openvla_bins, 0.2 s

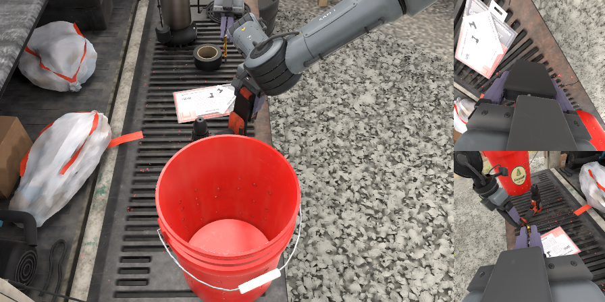R -4 -374 1313, -11 98 -14, -99 -9 9, 9. L 67 -166 1292, -11 59 80, 65 65 -39, 80. Base. Camera 1069, -1 -62 -78

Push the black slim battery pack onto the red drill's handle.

103 123 126 128 130 130 0 127 129 130 125 131 126 190 128 128 128
